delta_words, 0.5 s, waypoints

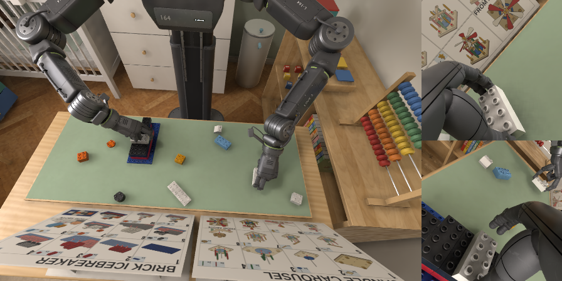R -251 613 382, 0 100 2, 100 0 -5, 76, tips 12 -5 104, 20 83 105, 5 84 105, -8 34 53, -18 32 49. L 188 648 241, 0 100 0, 22 0 98, 57, tips 13 -5 105, 20 -75 105, 5 -75 105, -8 -34 50, -17 -33 45. Base. Camera 700, 2 86 51, 100 -3 0

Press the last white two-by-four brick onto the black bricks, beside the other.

R left 94 up 14 near 25 cw 25 open 1i500501500m500500500r500500502l500500500 L left 143 up 23 away 57 cw 24 close 15t504456488i499524497m500523495r499499498l500499498 B500500500
